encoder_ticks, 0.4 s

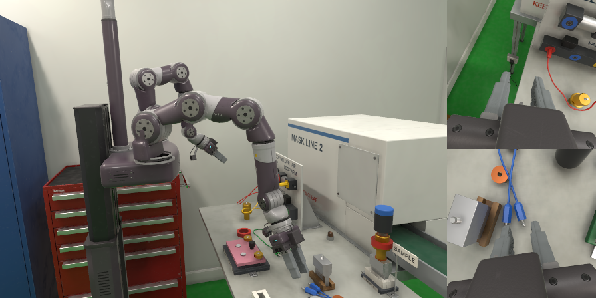R joints 25 68 18 88 45 -25 -10, 452 -445 54, 23 -44 -87, -88 -48 1, 28. L joints 25 -10 78 109 -17 -45 1, 388 287 237, 73 10 -68, 14 -99 0, 33. Torso joints 891. Base. Camera 69 -1228 594, 21 96 -19, 98 -22 -3
2333,2818,2249,3049,2563,1766,1929,28,2330,1938,2933,3293,1849,1533,2061,33,891,0,0,2048

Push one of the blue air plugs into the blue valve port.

2356,2884,2224,2985,2582,1784,1891,28,2330,1938,2933,3293,1849,1533,2062,33,891,0,0,2048
